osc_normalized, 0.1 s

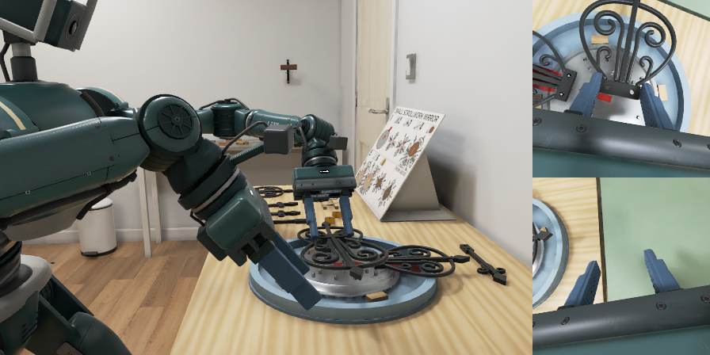R 471 -335 945, 64 6 -77, 8 -100 0, 59. L 546 -22 892, 7 -64 -77, -99 -11 -1, 51. Base. Camera 443 -776 1148, -1 98 -20, 100 1 -3

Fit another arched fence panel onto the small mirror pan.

[0.000, 0.000, 0.000, 0.000, 0.000, 0.000, -0.07, 0.026, -0.090, -0.028, 0.001, -0.004, -0.057, 0.26, 0.000, 0.000, 0.000]
